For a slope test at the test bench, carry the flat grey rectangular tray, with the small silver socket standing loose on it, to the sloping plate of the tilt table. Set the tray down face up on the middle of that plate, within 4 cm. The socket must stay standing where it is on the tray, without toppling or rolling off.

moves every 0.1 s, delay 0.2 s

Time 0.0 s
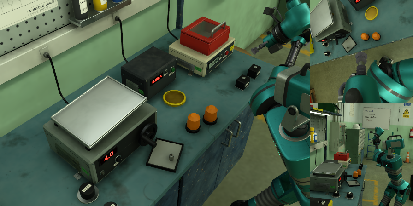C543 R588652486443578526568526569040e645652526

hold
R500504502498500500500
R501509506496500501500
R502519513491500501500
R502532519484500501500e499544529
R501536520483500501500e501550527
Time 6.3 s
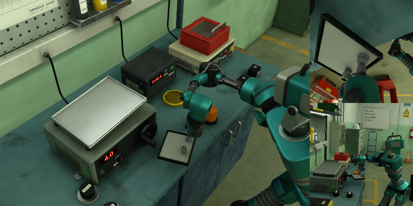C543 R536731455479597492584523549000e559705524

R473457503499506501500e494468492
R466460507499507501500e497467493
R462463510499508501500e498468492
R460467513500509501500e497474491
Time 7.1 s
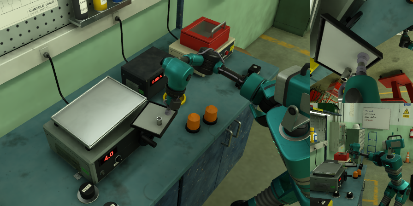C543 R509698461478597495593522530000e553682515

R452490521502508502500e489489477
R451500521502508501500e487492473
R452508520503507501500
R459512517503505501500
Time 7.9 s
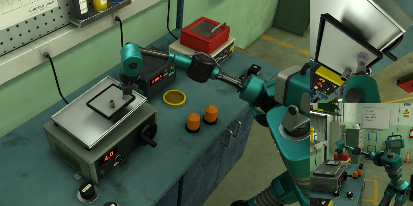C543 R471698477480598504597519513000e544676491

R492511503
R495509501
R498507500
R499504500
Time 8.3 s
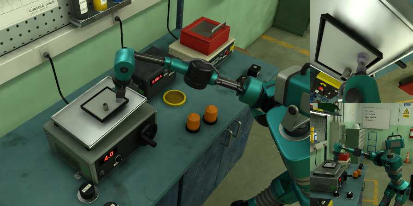C543 R467704478480598505597520513000e543678487

R500503500500500501500
R500502500
hold
hold
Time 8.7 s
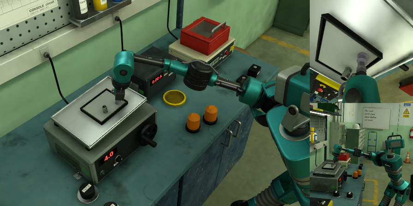C543 R467705478479598505597520513000e543679488

R499502501500500500530
hold
hold
hold
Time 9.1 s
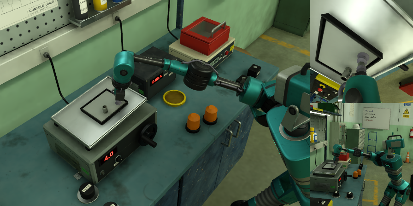C543 R467705478480598505597519513000e543679488

hold
hold
hold
R499500500
R500496500
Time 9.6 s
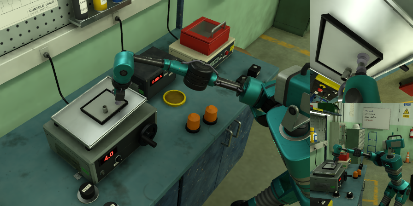C543 R467705478479598505597520513040e543679488

R503490499
R505478499500500502500
R507464499499500505500
R506457498498500507500
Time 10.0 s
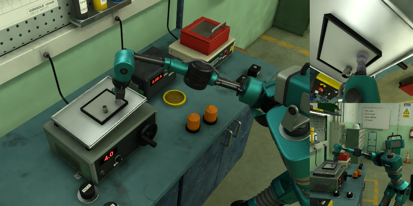C543 R468700478478597505597521513040e544676488

R504455498497499509500
R502461499497499508500
R501473500
R500486500500500501500
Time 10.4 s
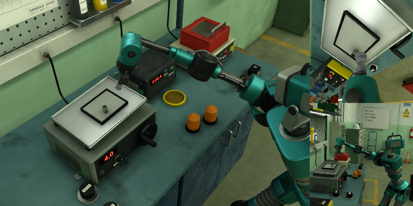C543 R470682478467594501594533513040e547668491

hold
R500499501
hold
hold
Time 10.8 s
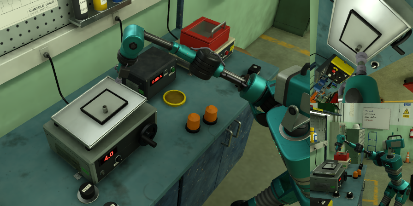C543 R470678478466594501593534513040e547666488

hold
hold
hold
hold
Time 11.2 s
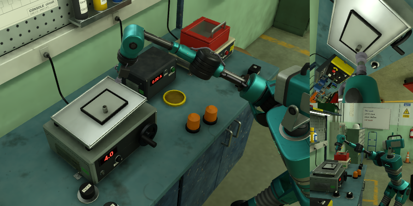C543 R470678478466594501593534513040e547666488

hold
hold
hold
hold
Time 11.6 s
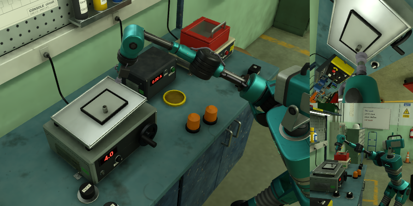C543 R470678478466594501593534513040e547666488

done
